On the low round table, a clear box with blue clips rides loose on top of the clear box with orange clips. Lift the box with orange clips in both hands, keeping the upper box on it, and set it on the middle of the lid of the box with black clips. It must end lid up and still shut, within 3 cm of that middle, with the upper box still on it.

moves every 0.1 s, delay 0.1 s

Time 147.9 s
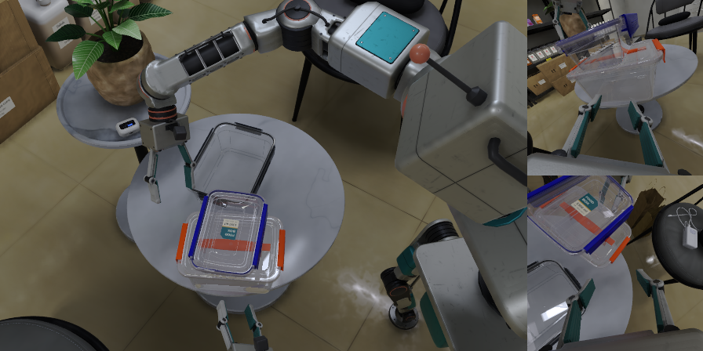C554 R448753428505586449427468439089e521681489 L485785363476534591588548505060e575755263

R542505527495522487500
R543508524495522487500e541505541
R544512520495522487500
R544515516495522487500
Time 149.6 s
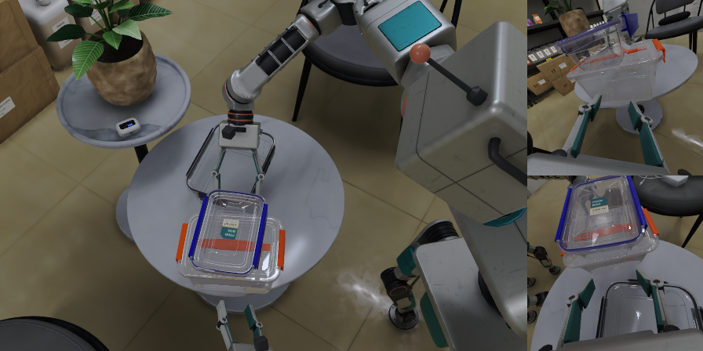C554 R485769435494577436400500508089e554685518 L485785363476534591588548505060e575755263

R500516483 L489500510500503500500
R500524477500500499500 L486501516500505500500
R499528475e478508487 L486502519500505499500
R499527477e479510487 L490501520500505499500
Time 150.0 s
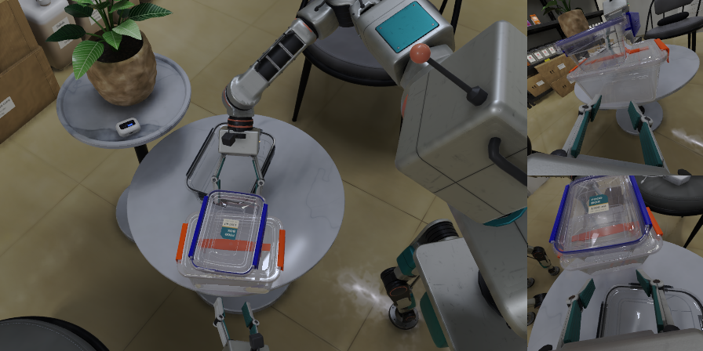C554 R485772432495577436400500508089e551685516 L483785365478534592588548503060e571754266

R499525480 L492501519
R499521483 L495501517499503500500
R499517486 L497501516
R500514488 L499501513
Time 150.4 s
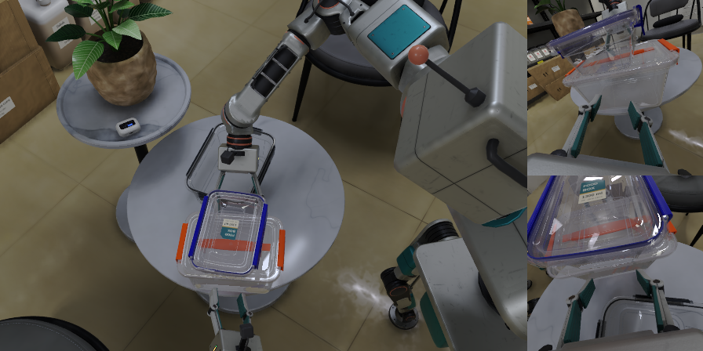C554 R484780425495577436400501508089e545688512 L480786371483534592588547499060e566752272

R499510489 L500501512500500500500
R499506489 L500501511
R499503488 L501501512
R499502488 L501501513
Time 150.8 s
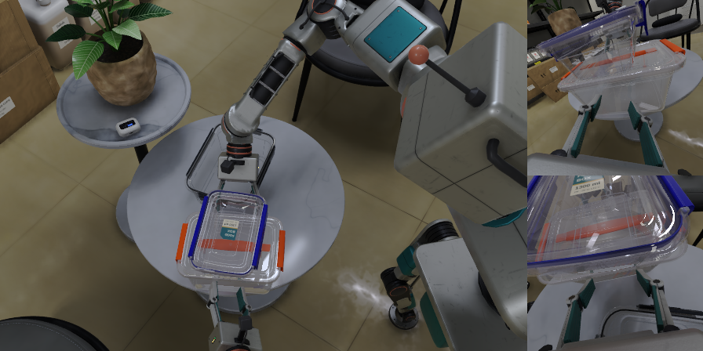C554 R484784422495577436400501508090e542689510 L480786375484534592588547498060e564751275

R499502486 L501500515
R500501486
R500501486
R500501486499499500497 L502500516
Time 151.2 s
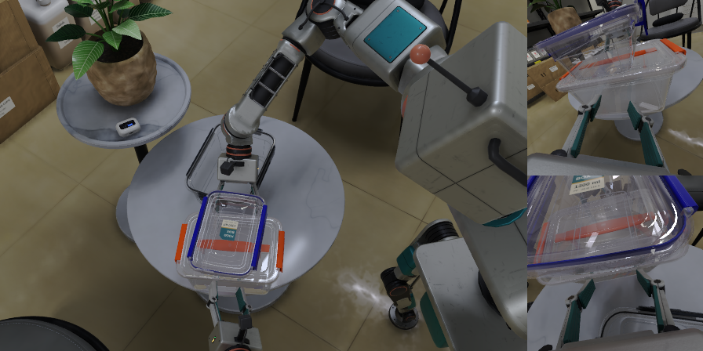C554 R484784421495577437400500509091e541689510 L480786375483535592588547498061e564751275

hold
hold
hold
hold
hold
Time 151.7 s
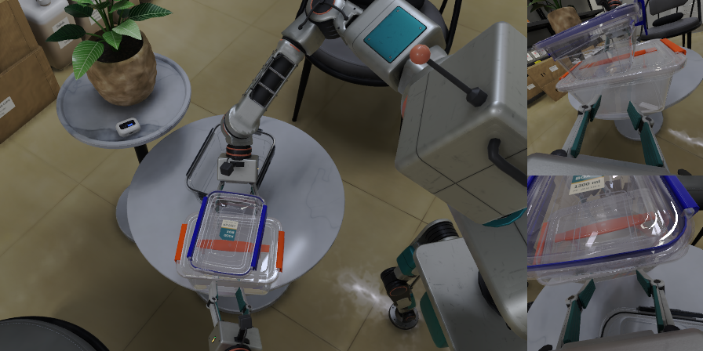C554 R484784421495578437400500509090e541689510 L480786375483535592588547498061e564751275

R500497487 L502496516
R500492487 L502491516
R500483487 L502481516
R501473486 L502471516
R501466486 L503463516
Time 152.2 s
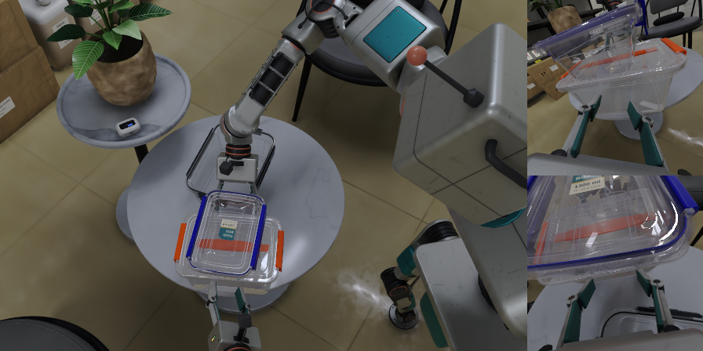C554 R483782421495578438400500509090e541688510 L479785375483536592588547498060e564751274

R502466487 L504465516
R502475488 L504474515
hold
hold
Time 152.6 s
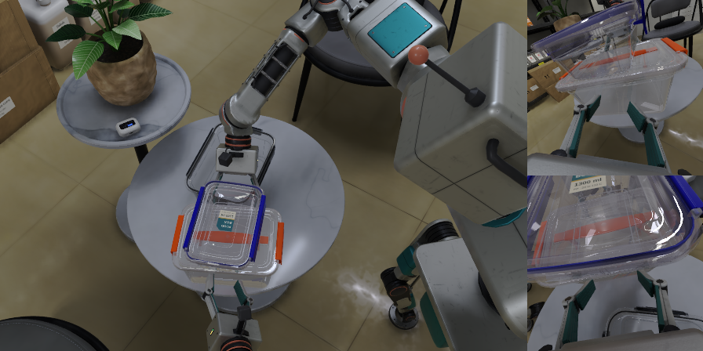C554 R483773421494578438400500509096e543684511 L479775375482535592588547499070e563749271

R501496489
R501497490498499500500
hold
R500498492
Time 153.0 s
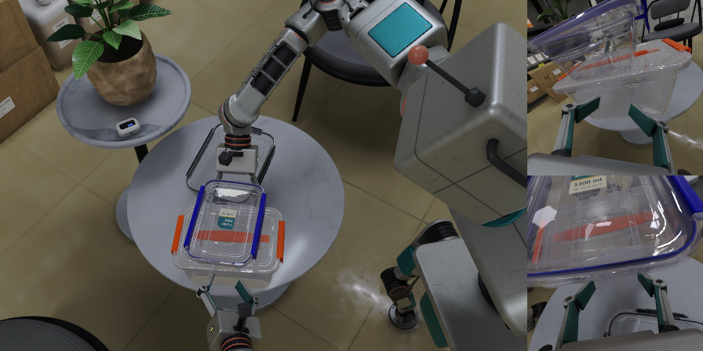C554 R484772420495578437400500508094e543684511 L479774376482535592588547499092e562749271

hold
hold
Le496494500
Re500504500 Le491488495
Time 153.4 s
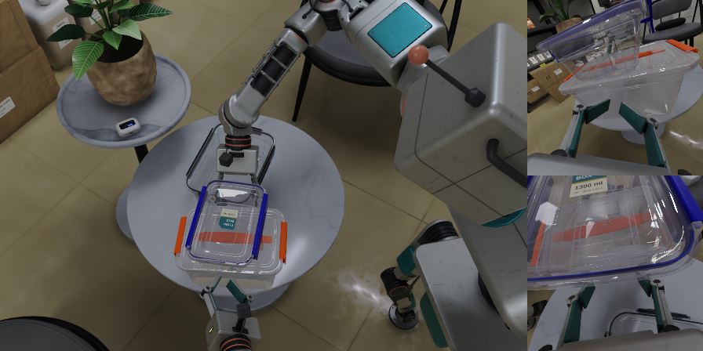C554 R484773420496578438400501507090e543684511 L479774376482535592588547500050e562749271

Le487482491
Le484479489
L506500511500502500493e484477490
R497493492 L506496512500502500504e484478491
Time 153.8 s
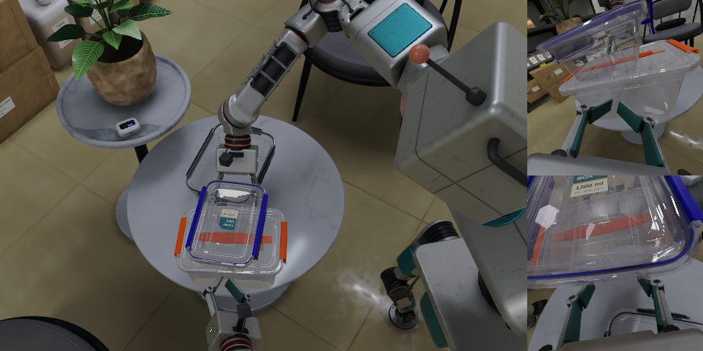C554 R484773420497578438400501506089e543685511 L479774376482534592588547500049e560744268

R497485494 L506488513e486480494
R497475498 L506479517
R496466505498500500500 L506469524500501500500
R495461514498499500500 L507463533501500499504
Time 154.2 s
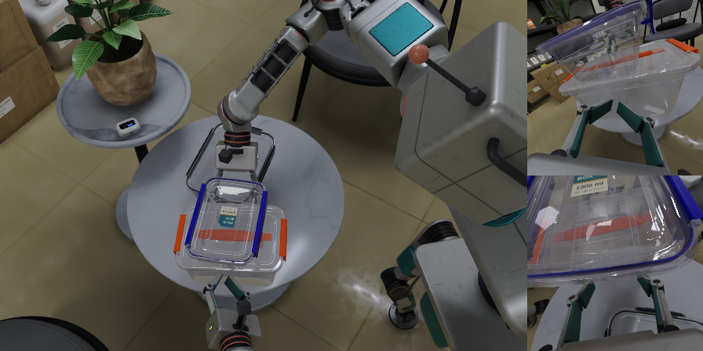C554 R484769421497578438400501506089e544684512 L479771377481535592588548500048e556738264

R494460524498498500500 L508462543501498500500
R494463533497497501500 L509466552501497500500
R493469540497496501500 L509470559501496500500
R493476544497495501500 L510477564500496500500
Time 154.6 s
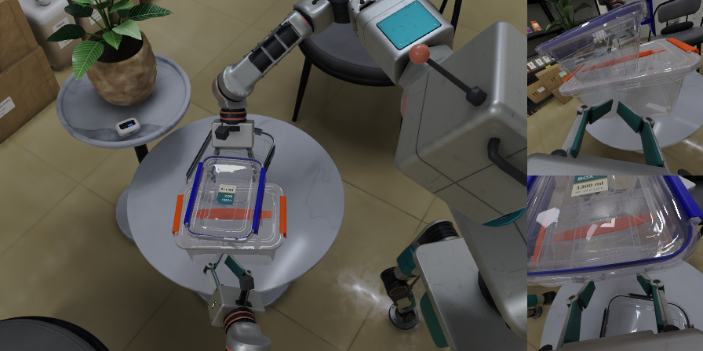C554 R483759430499578438400501502089e549682515 L479760386477535591588548504047e552733264

R493484547498495500500 L509484567500496500500
R493489548498495500500 L509490568500496500500
R493493549498495500500 L509493569501496500500
R493496549498495500500 L509495569501495500500
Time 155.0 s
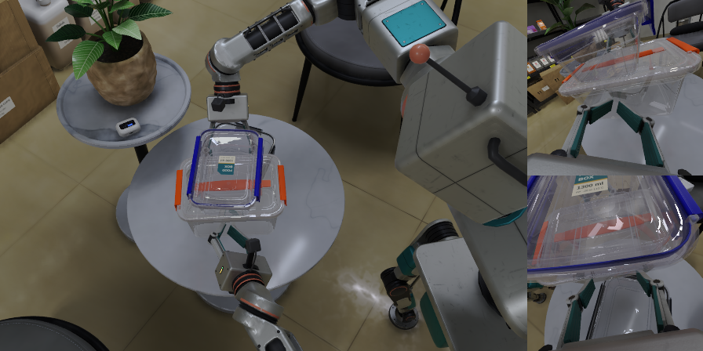C554 R481754447504578437400501495089e554681518 L480756403471535589588547510047e546728273

R493497549498495501500e501504501 L509496569501495500500
R493497547498495501500e500504500 L509496567501495500500
R494498542498496501500e497505499 L509496562501495500500
R494498536498496501500e496511498 L508496557501496500500
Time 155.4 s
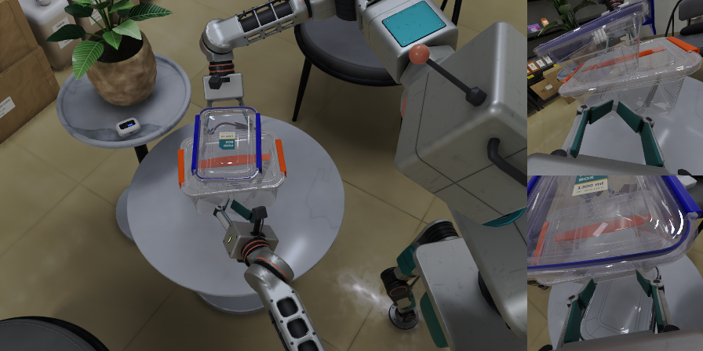C554 R479754465509578438401501488089e554682518 L482756420465535587587547516047e544729287

R494498532498496501500e497517498 L507496553501496500500
R494499530498497501500e497523498 L507497552501496500500
R495502528498497500500e495525496 L507501549500497500500
R496506524498498500500e495524496 L507504545500497500500
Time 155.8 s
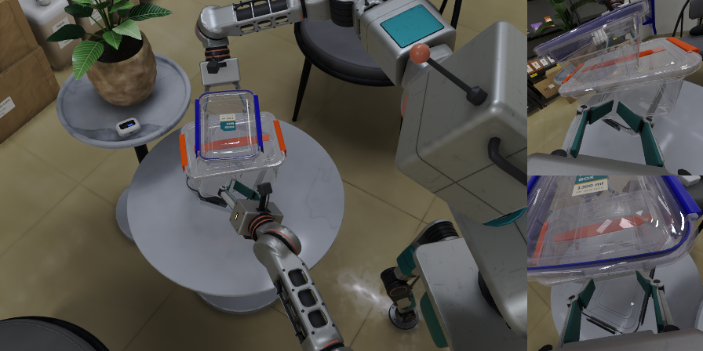C554 R478754478512578438402501482089e553686517 L483756434460535585586547521047e547733301

R497509518e495519496 L506507538
R498514511498499501500e496515496 L506511531501499500500
R497514503 L504511523
R498512497 L504510517
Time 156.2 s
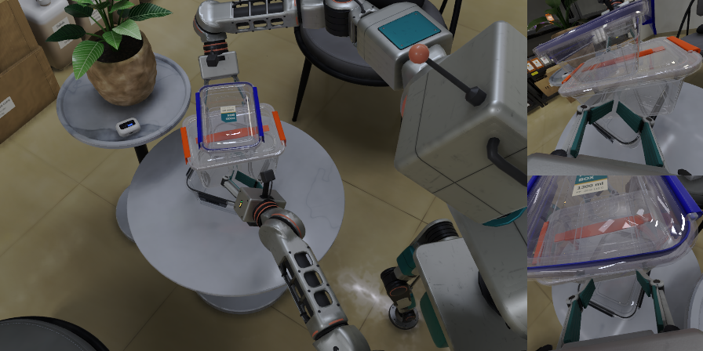C554 R477757486514578439402501479089e551692516 L483759442458535584585547523047e550736312

R498508493 L504506513
hold
hold
hold
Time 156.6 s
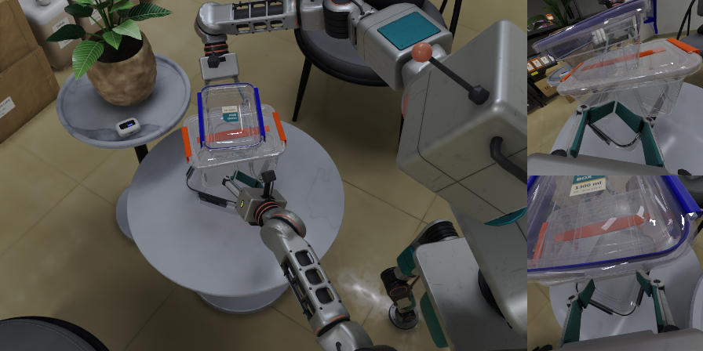C554 R477759487514578439402500479090e550693515 L484761444457534584585547524045e551737315

hold
R499502491
hold
R498501494
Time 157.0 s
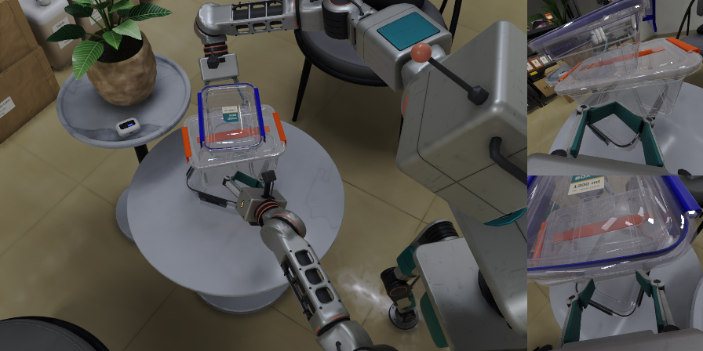C554 R477759487514578438402501479089e550694515 L484762444458534584585547524043e551737315

R498501497
R497501501
R496500505e497505498
R495500509e497505497 L501498506
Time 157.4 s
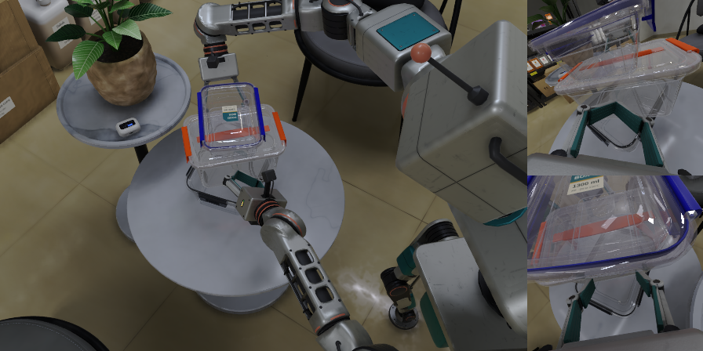C554 R477760487514577438402501479089e550694515 L484762445458534584585547524042e551737315

R495499512500502500500e497504497 L501498504
R497497518503502501500 L503495497
R499497518505502501500 L504495493500500501508
L504497492
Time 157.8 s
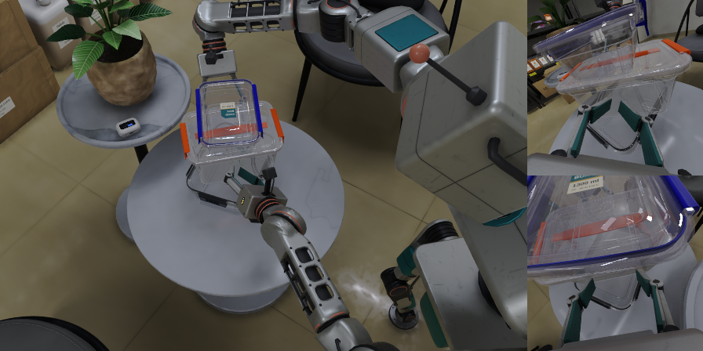C554 R475759491513578439402501480089e548695514 L485761445458534584585547523049e551736316

R500499507 L502499495500500500500
hold
hold
hold
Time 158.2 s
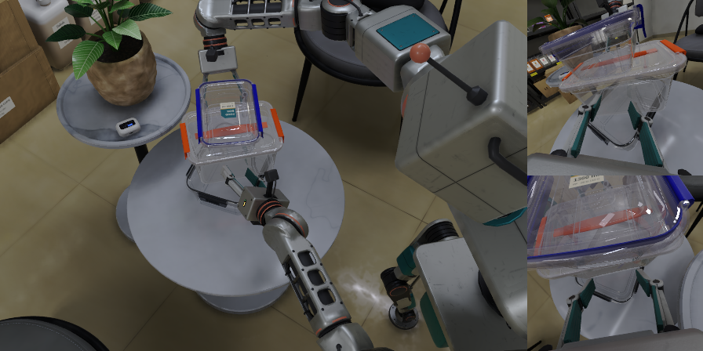C554 R475759494512580441402501481089e549694514 L485760444458534584585547523060e551737314

R500500501501500500506 L501500498
R500498508503500501500 L504498490
R500495517506501502516 L508494479500500500520
R502491528510502503500e510484508 L512490465
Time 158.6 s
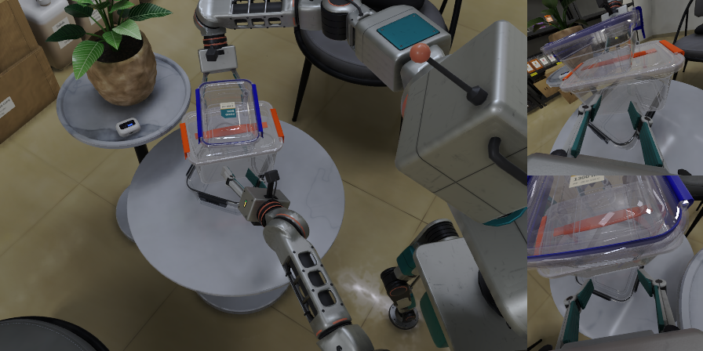C554 R475759495512581442402500481099e549694514 L486760442458534584585547523060e551738313

R504488535513502504505e514480510 L516485456500500500540
R506486537515502504500e518479512 L519481453
R508486536515502504500e520482512 L519479456
R508490529512502503500 L516481465
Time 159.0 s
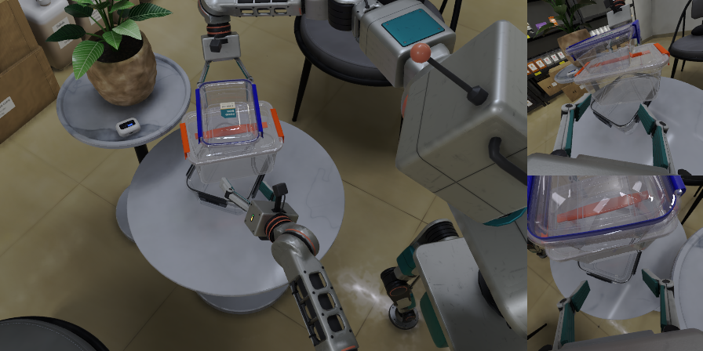C554 R476755505508588453402499483110e553689517 L491755430458534584585547524100e552741300

R506492521509501502500 L511484474
R505495513 L507489485
L504495492
R501499503
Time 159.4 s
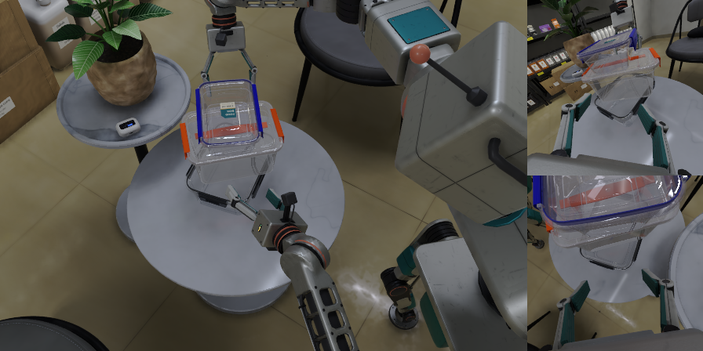C554 R479752512505592462401499484110e557686520 L494751422458534584585547523100e553742290

hold
hold
hold
hold
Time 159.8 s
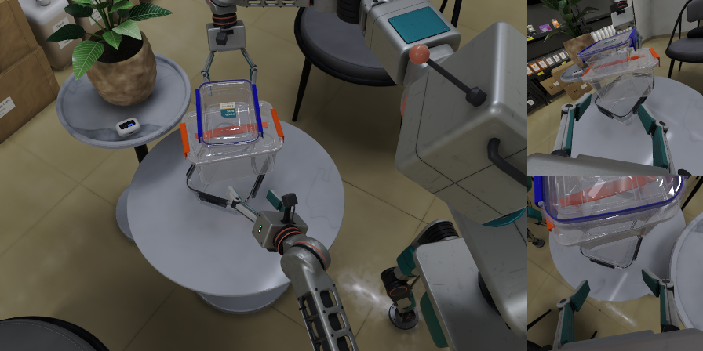C554 R479752512505592462401499484110e558686520 L494750421458534584585547523100e553742289

hold
hold
hold
hold
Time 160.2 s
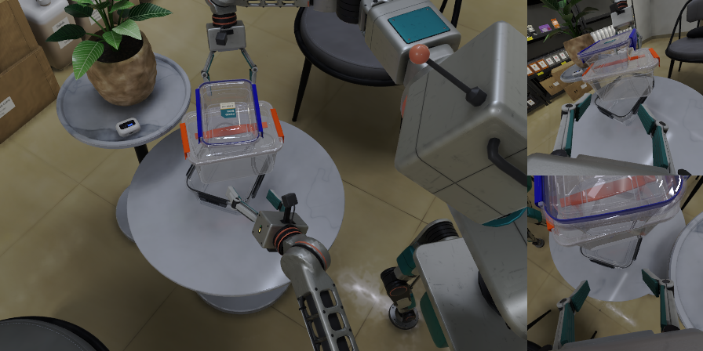C554 R479752512505592462401499484110e558686520 L494750421458534584585547523100e553742289

hold
hold
hold
hold
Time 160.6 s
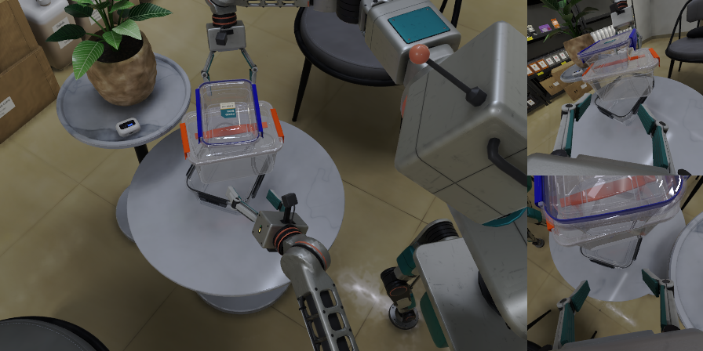C554 R479752512505592462401499484110e558686520 L494750421458534584585547523100e553742289

done
